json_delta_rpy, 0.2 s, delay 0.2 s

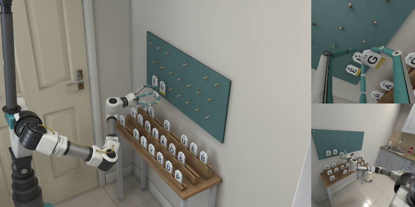R 845 -5 335, 100 4 -1, -1 0 -100, 60, tips 0 -36 200, 32 17 199, -32 18 200. Base. Camera -220 -1791 1536, 44 73 -52, 86 -51 1

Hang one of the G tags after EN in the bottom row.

{"arm": {"position": {"x": 17.1, "y": -3.7, "z": 3.5}, "grip": 0.26}}
